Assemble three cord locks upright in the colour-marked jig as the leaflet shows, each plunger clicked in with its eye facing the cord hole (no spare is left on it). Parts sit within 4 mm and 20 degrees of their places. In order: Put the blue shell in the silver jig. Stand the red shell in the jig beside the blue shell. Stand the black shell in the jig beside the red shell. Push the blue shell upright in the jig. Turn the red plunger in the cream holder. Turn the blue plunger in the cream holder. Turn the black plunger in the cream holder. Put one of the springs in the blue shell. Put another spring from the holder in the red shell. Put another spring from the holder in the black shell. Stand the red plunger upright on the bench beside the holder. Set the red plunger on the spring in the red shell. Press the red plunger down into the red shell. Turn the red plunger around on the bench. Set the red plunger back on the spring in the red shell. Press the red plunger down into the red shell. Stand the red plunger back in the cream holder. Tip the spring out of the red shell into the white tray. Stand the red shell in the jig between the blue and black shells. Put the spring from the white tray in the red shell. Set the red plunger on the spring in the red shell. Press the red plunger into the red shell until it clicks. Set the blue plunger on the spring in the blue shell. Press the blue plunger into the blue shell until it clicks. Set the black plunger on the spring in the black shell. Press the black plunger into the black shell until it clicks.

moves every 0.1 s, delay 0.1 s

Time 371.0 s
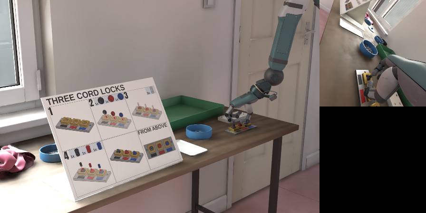C515 R577632665490599504401490505008t518530606i518564608m506543574e636498663

R500501500500500500500
R500500500
R501501500
R502503499
R502504499
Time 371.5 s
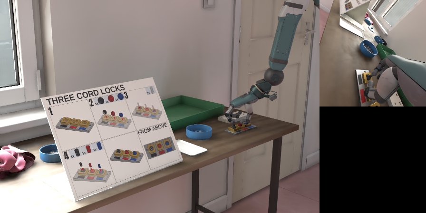C515 R577632665490599504401490505008t518530606i518564608m506543574e636498663

R501504500
R500503500
R500503500
R500503500
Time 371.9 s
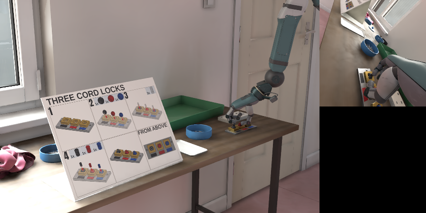C515 R578634665490599504401490505008t518530606i518564607m506543574e635500663

R500503501
R499502501
R499503500
R500503500
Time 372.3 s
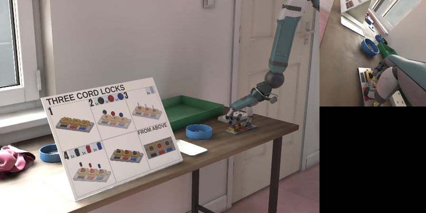C515 R577635665490599504401489505008t518530606i518563607m506543574e634500664

R500503501i499501501
R500504501i499501502
R500505501
hold
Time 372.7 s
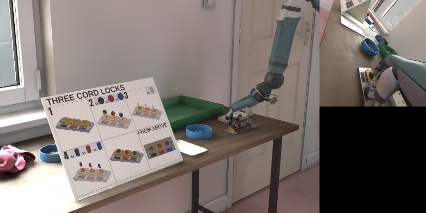C515 R577636666489599504401489505008t518530606i518563606m506543574e633501664

hold
R500504501
R499505501i499502503
hold
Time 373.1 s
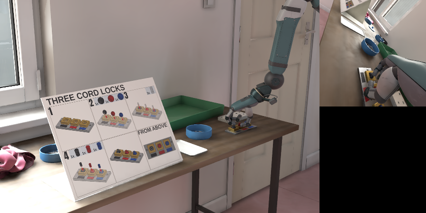C515 R577636666489599504401489505008t518530606i518562606m506543574e633501664

R500506501i499503504
Ri499504504
hold
Ri499505504
Ri499506505
Ri498506505
hold
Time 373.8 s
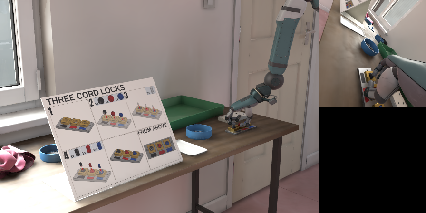C515 R577636666489599504401488505007t518530606i518562606m506543574e633501664

Ri498506505
Ri498507505
Ri498507506
hold
Ri498508506
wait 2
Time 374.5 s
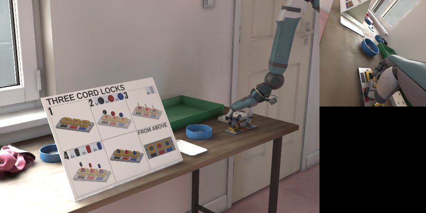C515 R577635665489599504401488505008t518530606i518562607m506543574e633501664

Ri498509506
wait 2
Ri498510506
hold
R500506501500500497500
R499505501499500496500
R499504501499500496500
R499504501500500496500i498510506
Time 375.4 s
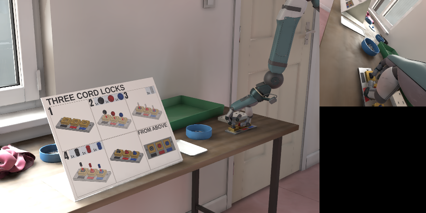C515 R577635665491600504401491505008t518530606i518563608m506543574e634500663

R499503501500500496500
R499503501
R499503501500500497500i498509505
R499502501
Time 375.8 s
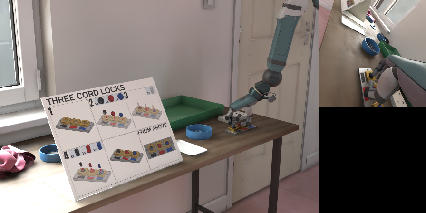C515 R578635665494600504400494505008t518530606i518564609m506543574e635500663

Ri498509504
R500503501i498507503
R500503501i499505502
R500502501i499503501
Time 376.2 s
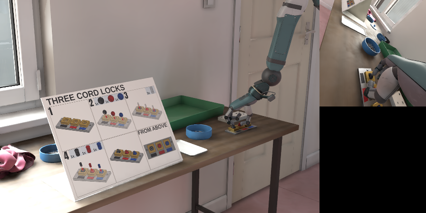C515 R577634665495600504400495505011t518530606i517568610m506543574e635499663

Ri499502501
R500501502i499501500
Ri499500500
Ri500499500
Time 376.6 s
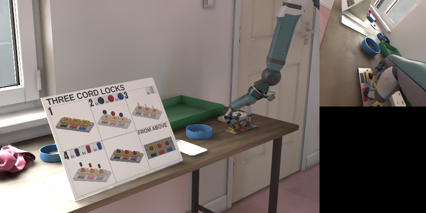C515 R577634665496600504400496505011t518530606i517568610m506543574e635499663

Ri500498499
Ri500497499
Ri500497499
Ri500497499
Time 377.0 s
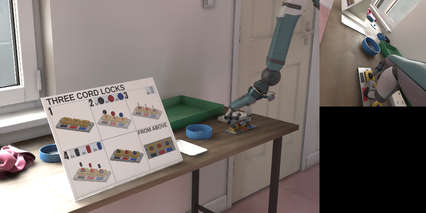C515 R577634666496600504400496505010t518530606i517566609m506543574e635499663

hold
hold
Ri500499499
hold
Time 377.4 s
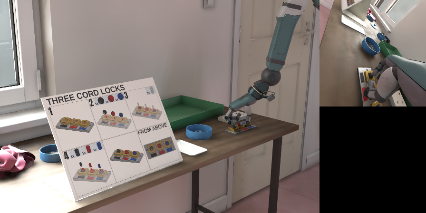C515 R577634666496600504400496505008t518530606i517564609m506543574e635499664

hold
hold
hold
hold
